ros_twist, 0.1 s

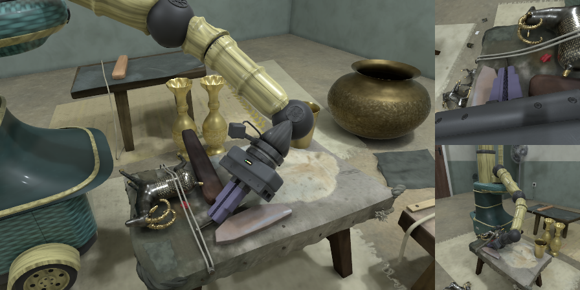R 353 -412 19, -80 -17 -57, -20 98 0, 4. Camera 197 -774 419, 34 77 -54, 90 -43 -3

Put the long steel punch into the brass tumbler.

twist: {linear: {x: 0.034, y: 0.010, z: 0.129}, angular: {x: 0.00, y: 0.00, z: 0.00}}
gripper: {position: 0.000}
